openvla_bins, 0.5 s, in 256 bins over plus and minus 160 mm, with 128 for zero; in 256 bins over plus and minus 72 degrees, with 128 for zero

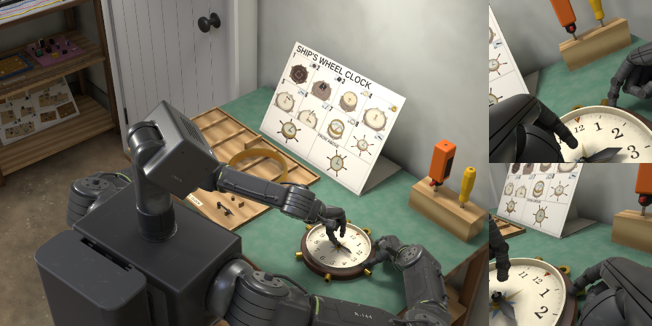R 317 228 1662, -59 39 70, 44 -58 69, 41, tips 17 3 104, 15 75 106, 5 37 61, -8 34 54, -18 33 49. L 236 186 1674, 26 82 51, -61 54 -58, 8, tips 13 -25 105, 13 -54 105, 6 -37 63, -8 -34 56, -18 -33 50. Base. Camera 2054, -1 -78 -63

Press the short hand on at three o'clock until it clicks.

128 128 128 128 128 128 121 128 128 128 128 128 128 128 128 128 128 128 128 128 128 128 130 130 129 140 129 152 25 128 128 128 128 128 128 128 128 128 128 128 128 128 128 128 128 128 128
